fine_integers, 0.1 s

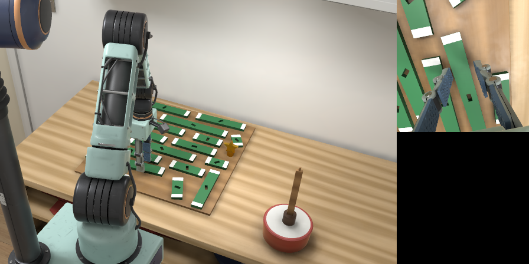R 469 151 49, 0 0 -100, -99 -10 0, 43. Base. Camera -583 -447 1105, 73 29 -61, 39 -92 4
46866,15125,4856,23300,-21062,2,4335,0,0,0

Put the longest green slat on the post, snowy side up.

46823,15259,3656,23314,-21065,8,4337,-26,6,-2
